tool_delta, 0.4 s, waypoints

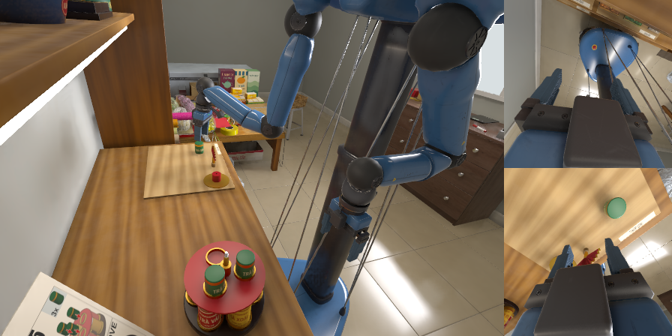R -194 497 1058, -11 99 4, 28 -1 96, 62. L 278 514 477, 0 100 0, -45 0 89, 94. Base. Camera 645, 4 53 85, 100 -8 0

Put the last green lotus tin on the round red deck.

R542570548500490507500 L500500500 B500500500
